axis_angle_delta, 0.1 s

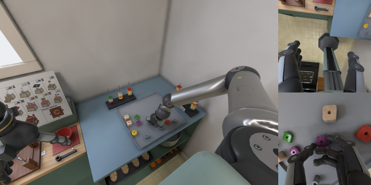R 474 -384 20, 35 -10 -93, -66 -73 -17, 0, tips 0 -32 145, 23 15 147, 0 -15 123, -23 -20 110. L 389 132 365, 0 0 -100, 0 -100 0, 126, tips 0 76 145, 23 -74 147, 0 -74 147, -23 -74 147. Base. Head -32 42. Camera 126 -45 729, 63 -39 -67, -53 -85 0

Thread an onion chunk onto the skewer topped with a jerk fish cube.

right position: 0.0 0.0 0.0; thumb: 0.0 0.3 0.0; index: 0.0 -0.4 -0.1; middle: 0.0 0.0 0.0; ring: 0.0 0.0 0.0
left position: 0.0 0.0 0.0
base: 0.0 0.0 0.0
